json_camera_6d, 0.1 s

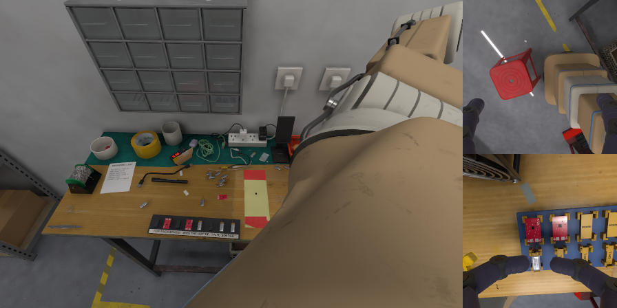R 381 171 684, 0 63 77, 99 11 -10, 20, tips 0 -19 130, 0 18 131. L -381 346 166, 0 64 77, 57 -63 53, 126, tips 0 75 146, 0 -74 147. Base. Head -55 50. Camera 689, 0 -64 -77
{"right": {"position": [0.381, 0.171, 0.684], "rotation": [0.149, -0.765, 0.627, 0.989, 0.115, -0.096], "gripper": 0.020, "thumb": [0.000, -0.019, 0.130], "index": [0.000, 0.018, 0.131]}, "left": {"position": [-0.381, 0.346, 0.166], "rotation": [-0.819, -0.439, 0.369, 0.573, -0.627, 0.527], "gripper": 0.126, "thumb": [0.000, 0.075, 0.146], "index": [0.000, -0.074, 0.147]}, "base": [0.000, 0.000, 0.000], "head": [-0.960, 0.873]}

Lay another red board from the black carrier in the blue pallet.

{"right": {"position": [0.334, 0.184, 0.664], "rotation": [0.141, -0.765, 0.629, 0.990, 0.108, -0.090], "gripper": 0.020, "thumb": [0.000, -0.019, 0.130], "index": [0.000, 0.018, 0.131]}, "left": {"position": [-0.381, 0.346, 0.166], "rotation": [-0.819, -0.439, 0.369, 0.573, -0.629, 0.525], "gripper": 0.126, "thumb": [0.000, 0.075, 0.146], "index": [0.000, -0.074, 0.147]}, "base": [0.000, 0.000, 0.000], "head": [-0.959, 0.873]}
